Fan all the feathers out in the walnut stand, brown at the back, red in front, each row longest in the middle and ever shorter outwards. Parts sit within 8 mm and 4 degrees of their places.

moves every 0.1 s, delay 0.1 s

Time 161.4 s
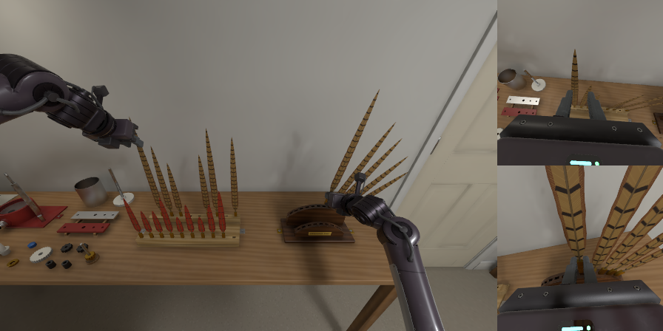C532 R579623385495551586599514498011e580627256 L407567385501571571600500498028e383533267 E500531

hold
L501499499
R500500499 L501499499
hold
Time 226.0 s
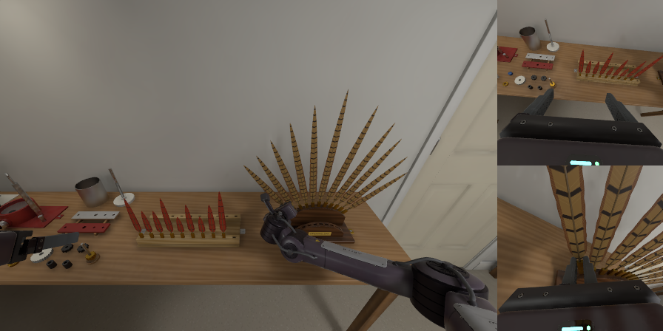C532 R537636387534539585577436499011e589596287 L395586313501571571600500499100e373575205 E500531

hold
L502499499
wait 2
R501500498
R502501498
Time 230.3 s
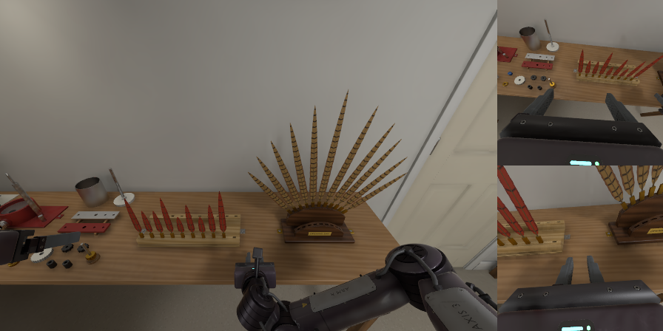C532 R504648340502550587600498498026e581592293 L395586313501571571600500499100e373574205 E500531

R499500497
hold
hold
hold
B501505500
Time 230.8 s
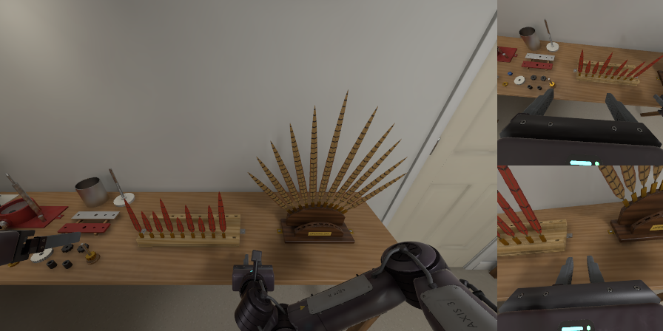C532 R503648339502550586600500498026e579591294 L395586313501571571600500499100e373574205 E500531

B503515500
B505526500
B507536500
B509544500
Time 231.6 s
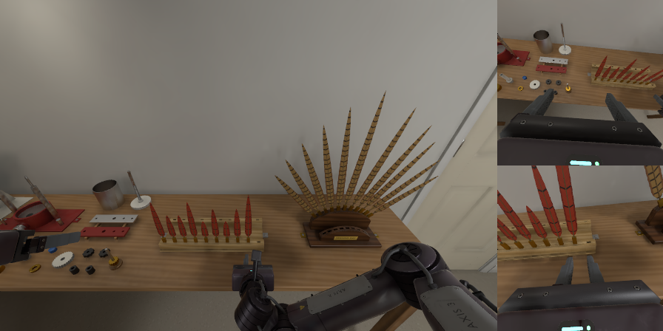C532 R503649339502550586600500498026e579592294 L395587313501571571600500499100e373574205 E500531

B512554500
B510550499
B509544499
B507536500
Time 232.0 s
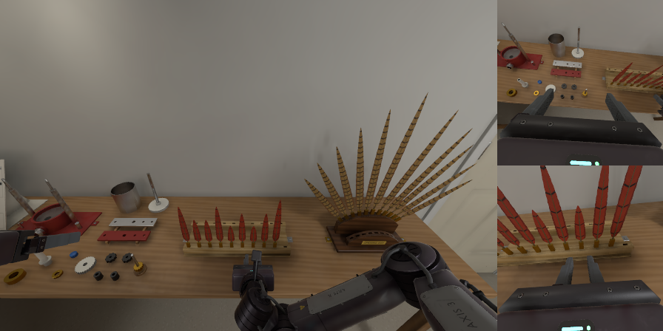C532 R503648339502550586600499498026e580591294 L395587313501571571600499499100e374574205 E500531

R503499498 B505526501
B503516500
B502507500
hold
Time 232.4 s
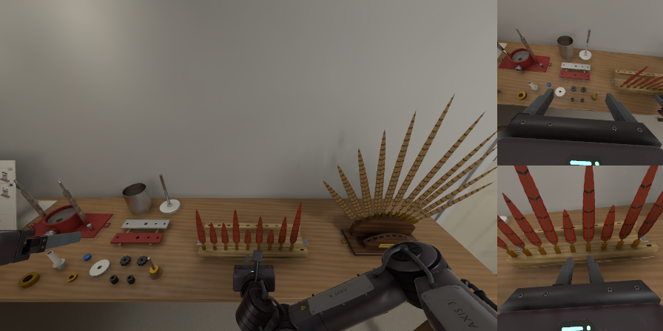C532 R504648339502550586600499498026e581591294 L396587313501571571600499499100e374574205 E500531

hold
hold
hold
hold
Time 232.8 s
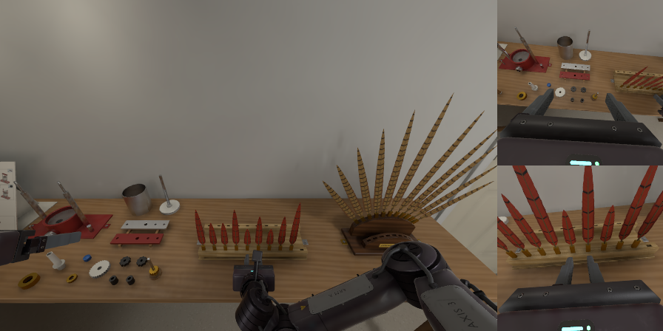C532 R503648339502550586600500498026e579591294 L395586313501571571600500499100e373574205 E500531

hold
hold
hold
E492502
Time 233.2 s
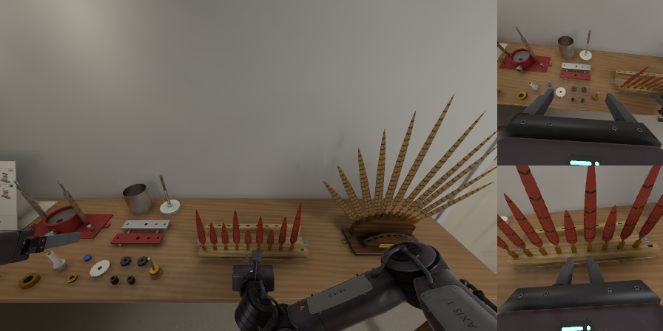C532 R503648339502550586600500498026e580591294 L395587313501571571600500499100e373574205 E500531

E469507
E441512
E425515
L501499499 E431513
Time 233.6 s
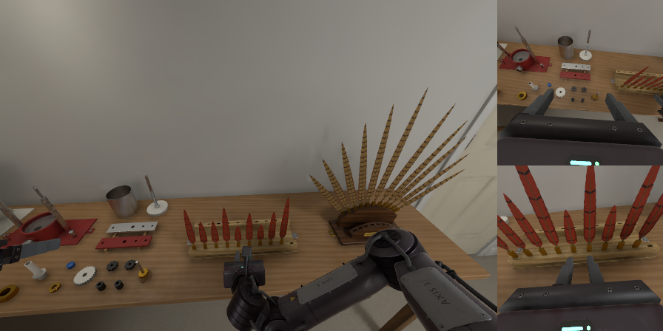C533 R491648339492550586600500509026e572591303 L387586302494571570600500509100e376574192 E494533

hold
hold
hold
hold
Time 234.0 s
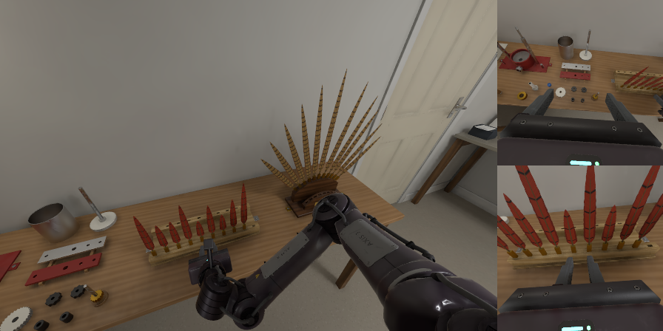C536 R465647335473550582595500532026e552590318 L372585274477571567595500532100e387573165 E480535

hold
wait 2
R496502501
R491505504
R488508509
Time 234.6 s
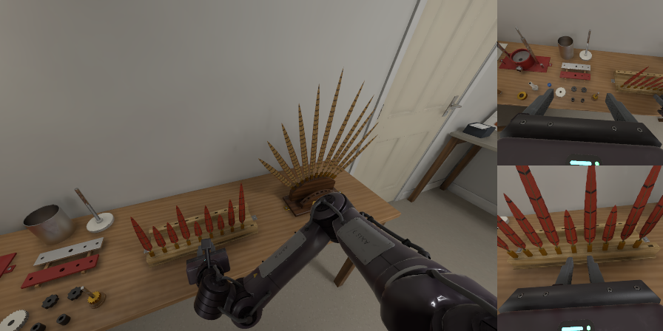C536 R463647335472550582595500532026e551591318 L372585273477571567594500533100e388573164 E480535

R487509514
R489508518
R492506519500499501500
R495504516
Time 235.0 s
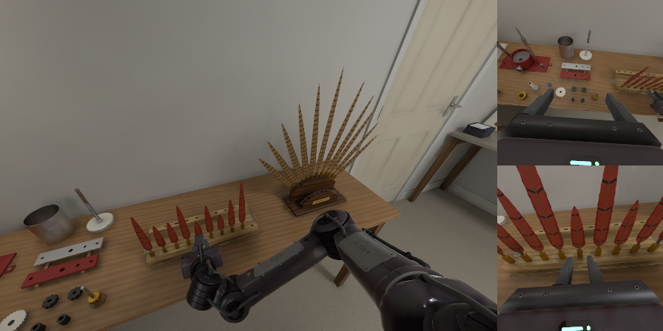C536 R458651341473550582595499532026e553600312 L372585273477571567594500533100e388573164 E480535

R497502512
R499501507
hold
R501499499
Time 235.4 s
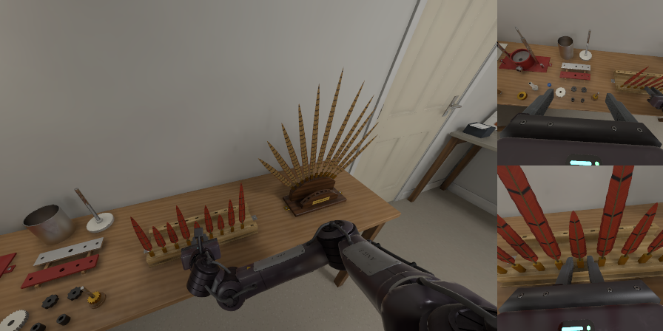C536 R456653347472550582594500533026e555605309 L372585273477571567594500533100e388573164 E480535

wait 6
R501499499500500500481
hold
hold
hold
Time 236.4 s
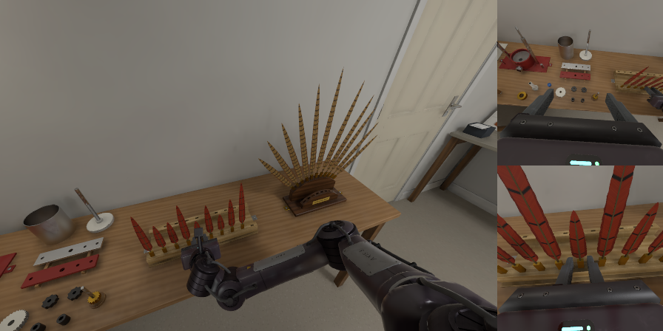C536 R456653346471550582594500533019e555604309 L372585273477571567594500533100e388573164 E480535

hold
hold
R500495499
R500487499
R501478498500500501504
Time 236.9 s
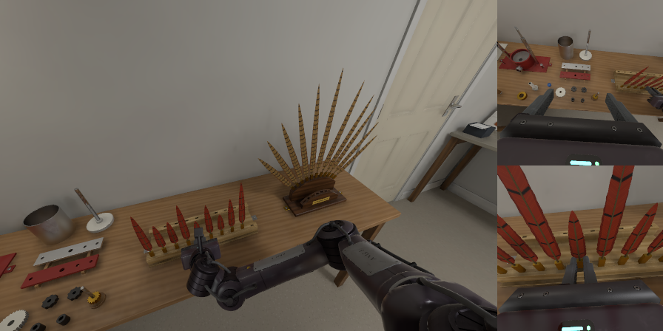C536 R456652346472550582594500533011e555604310 L372585273477571567594500533100e388573164 E480535

R501471497
R504471490
R510478479
R518488479
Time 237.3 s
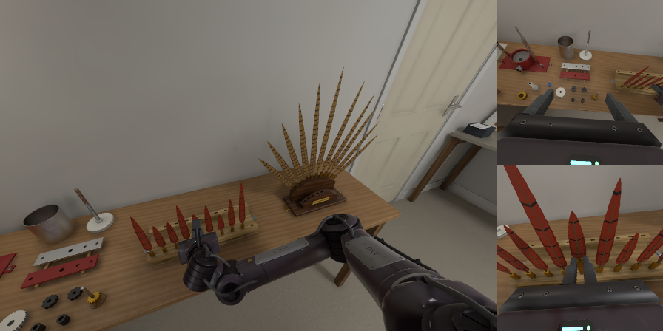C536 R457640343471550581594501533011e556597314 L372585273477571567594500533100e388573164 E480535

R527494490500501502500
R537498503499501504500e535494497
R546500514498500505500
R550501519498500506500
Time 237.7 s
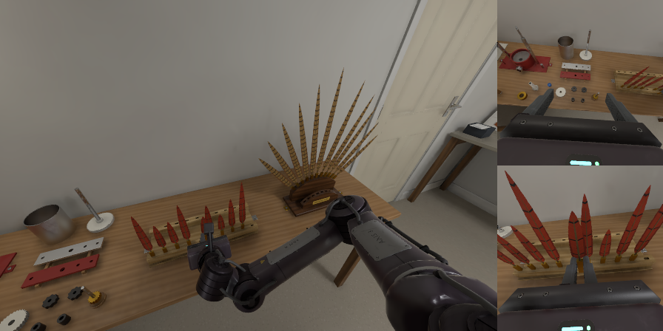C536 R467638340470550581594504533011e564591316 L372585273477571567594499533100e388573164 E480535

R551500521498500507500
R550500520498500506500
R549501520498500506500
R549501521498500506500
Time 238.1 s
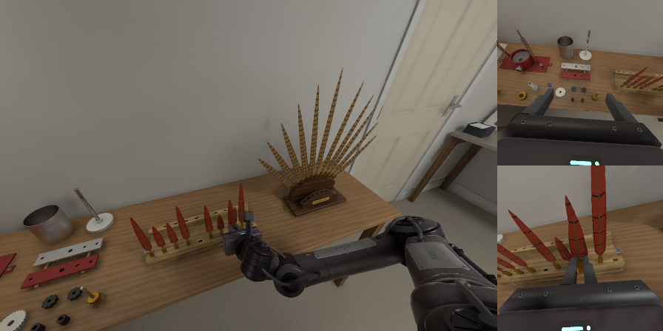C536 R488639349466550580594513532011e593592301 L371585273477571567594500533100e387573164 E480535

R550501521498500506500
R551500520498500506500
R551500520498500506500
R550500521497500506500
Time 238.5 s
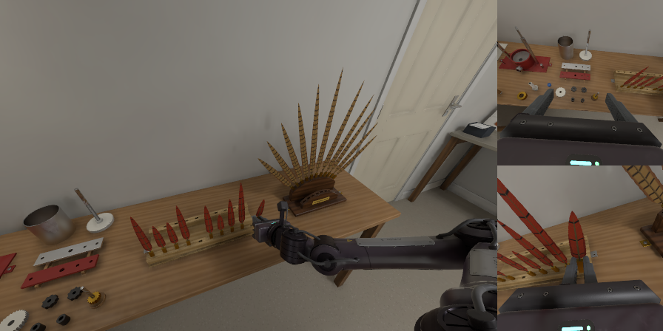C536 R513639359460549578592524532011e613575286 L371585273477571567594500533100e387573164 E480535

R549500521497500506500
R549500521498500506500
R549500520498500506500
R550500520498500506500
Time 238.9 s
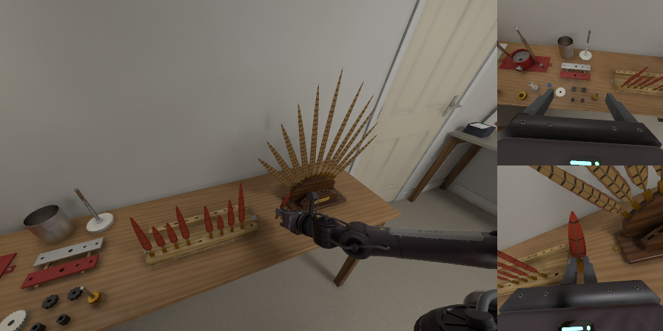C536 R532640367457548576589533531011e618566280 L371585274477571567594500533100e387573164 E480535

R550500520498500506500
R549499520498500506500
R549499521498500506500
R549500521498500506500
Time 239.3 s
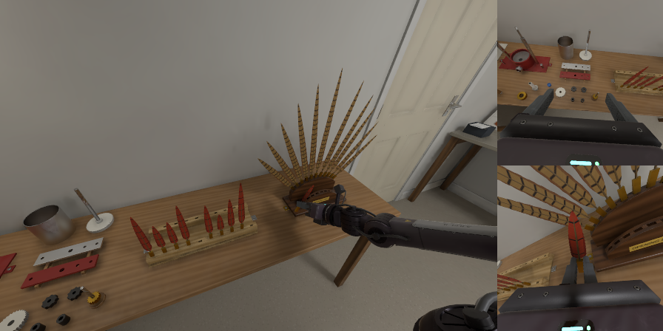C536 R553640376452546575586542529011e620560275 L371585274477571567594500533100e387573164 E480535

R549500520498500506500
R549500520498500506500
R548500520498500506500
R548500520499500506500
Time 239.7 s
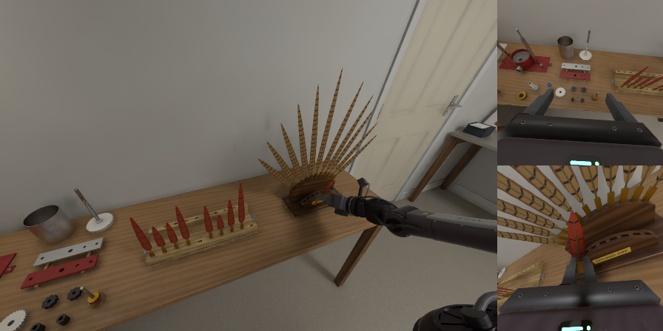C536 R575640385448544573582551528011e620560275 L371585274477571567594500533100e387573164 E480535

R549500520498501506500
R549499520498501506500
R549499521498500506500
R542499520499500505500
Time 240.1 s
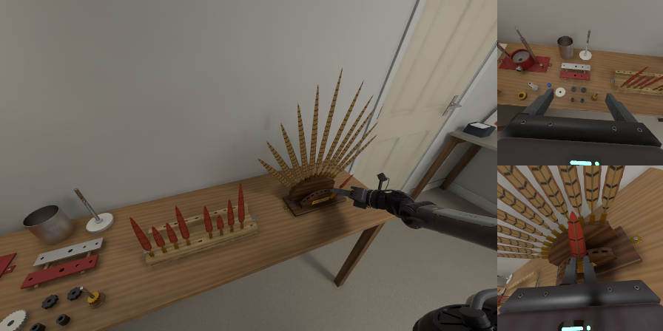C536 R597640394444541572576559526011e618567280 L371585273477571567594500533100e387573164 E480535

R531500520499501503500
R515501519499501502500
R499503518
R491505513
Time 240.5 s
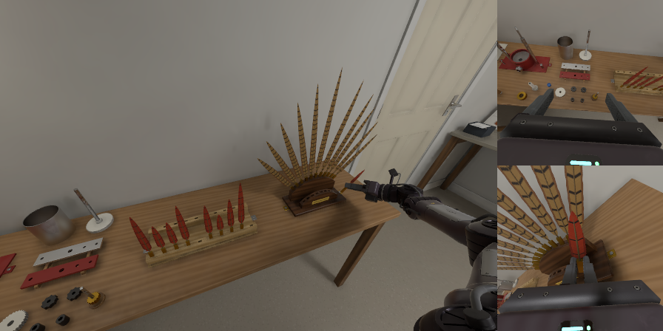C536 R610641402441539571572565525011e609579290 L371585273477571567594500533100e387573164 E480535

R491506505
R495504499
hold
hold
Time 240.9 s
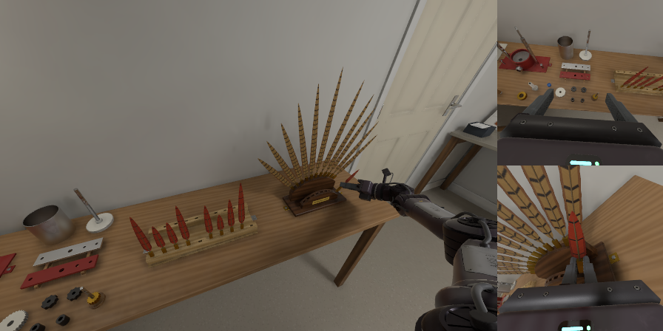C536 R607644406441539571572564525011e606582293 L371585273477571567594500533100e387573164 E480535

R499499499
hold
hold
hold
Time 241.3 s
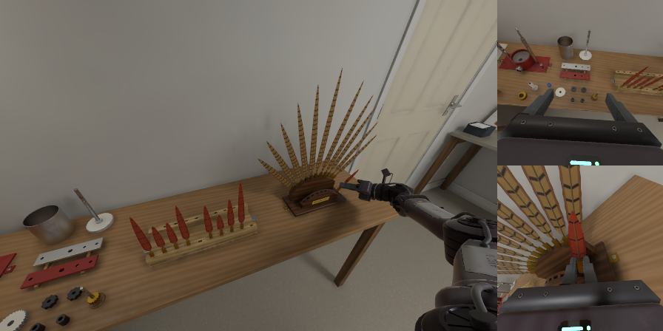C536 R607644406441539571572564525011e606582293 L371585273477571567594500533100e387573164 E480535

R499498498
hold
hold
R499499499
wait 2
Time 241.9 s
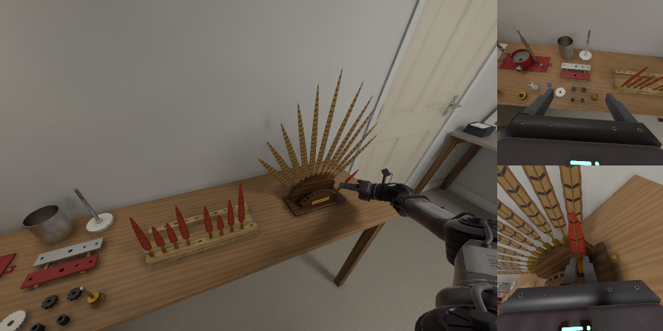C536 R607644406441539571572564525011e606582293 L371585273477571567594500533100e387573164 E480535

R499499499
R498499499
R497500498
R496502498
R496504498
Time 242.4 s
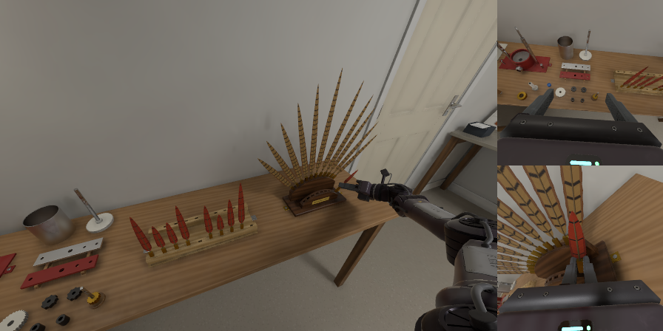C536 R606645406441539571572564525011e606582293 L371585273477571567594500533100e387573164 E480535

R496504497
R497502498
hold
hold
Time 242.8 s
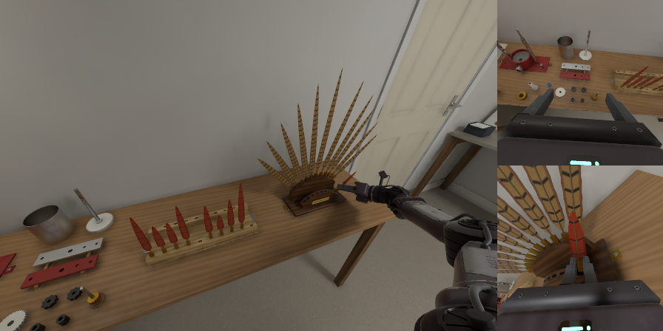C536 R605646406441539571572564525011e606583293 L371585273477571567594500533100e387573164 E480535

hold
R497502498
R494505497
R493507497
R493506497
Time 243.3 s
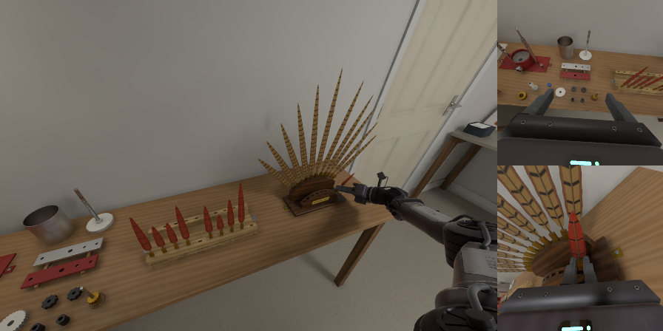C536 R603648405441539571572564525011e606583293 L371585273477571567594500533100e387573164 E480535

R495504497
R498501498500500500510e496502504
R498500499500499500504e495502505
R498500499e498502502
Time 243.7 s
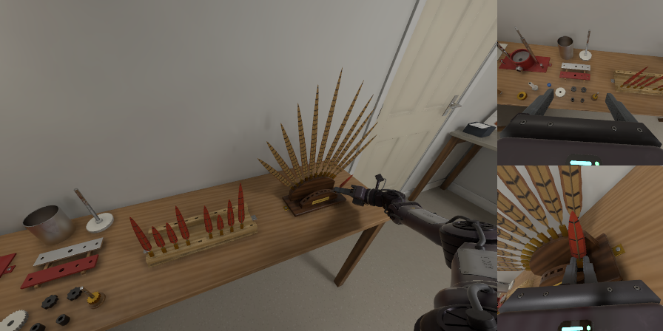C536 R602650405441539571572564525011e606584293 L371585273477571567594500533100e387573164 E480535

Re499501501
R500499498
R504497491
R507496484
